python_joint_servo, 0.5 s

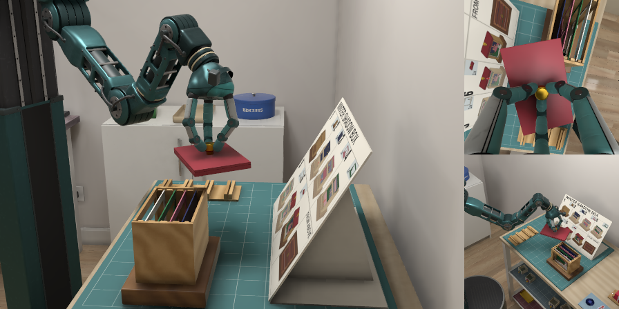R joints 21 50 90 5 -92 153, 622 -237 213, 11 -29 -95, -99 -5 -10, 17, tips 0 -16 152, 15 8 152, -15 9 151. Torso joints 654. Camera 1097 -1142 503, -41 87 -29, 91 42 -1
arm.servo_j([0.373, 0.879, 1.569, 0.091, -1.609, 2.666])
arm.gripper.move(0.017)
arm.move_thumb(0.000, -0.016, 0.152)
arm.move_index(0.015, 0.008, 0.152)
arm.move_middle(-0.015, 0.009, 0.151)
torso.move(0.654)

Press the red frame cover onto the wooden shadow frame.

arm.servo_j([0.518, 1.074, 1.125, -0.024, -1.369, 2.794])
arm.gripper.move(0.033)
arm.move_thumb(-0.001, 0.018, 0.128)
arm.move_index(-0.025, -0.014, 0.115)
arm.move_middle(0.024, -0.015, 0.114)
